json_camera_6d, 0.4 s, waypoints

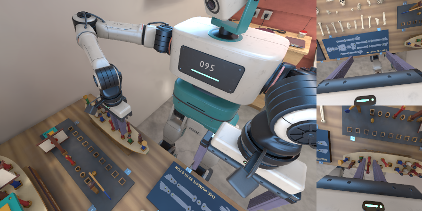R -157 99 623, -2 70 71, -77 -47 44, 27. L 153 183 353, -3 69 72, -78 -47 42, 128. Base. Camera 644, 3 -69 -72
{"right": {"position": [-0.157, 0.099, 0.623], "rotation": [-0.639, 0.539, -0.549, -0.769, -0.468, 0.436], "gripper": 0.027}, "left": {"position": [0.153, 0.183, 0.353], "rotation": [-0.630, 0.549, -0.549, -0.776, -0.470, 0.421], "gripper": 0.128}, "base": [0.000, 0.000, 0.000]}

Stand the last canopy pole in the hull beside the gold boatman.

{"right": {"position": [-0.202, 0.088, 0.577], "rotation": [-0.639, 0.540, -0.548, -0.769, -0.468, 0.436], "gripper": 0.027}, "left": {"position": [0.153, 0.183, 0.353], "rotation": [-0.630, 0.549, -0.549, -0.776, -0.470, 0.421], "gripper": 0.128}, "base": [0.000, 0.000, 0.000]}
